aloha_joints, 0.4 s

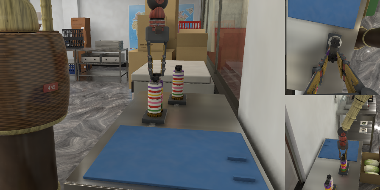R joints -42 21 41 90 0 28 -83, 429 357 194, 0 0 -100, -83 -56 0, 32. Torso joints 490. Base. Camera 935 -570 361, -51 82 -25, 85 53 0
[-0.727, 0.365, 0.714, 1.571, 0.002, 0.486, -1.444, 0.25, 0.490, 0.000, 0.000, 0.000]

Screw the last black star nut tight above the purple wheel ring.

[-0.726, 0.367, 0.712, 1.569, 0.001, 0.489, -0.590, 0.01, 0.490, 0.000, 0.000, 0.000]
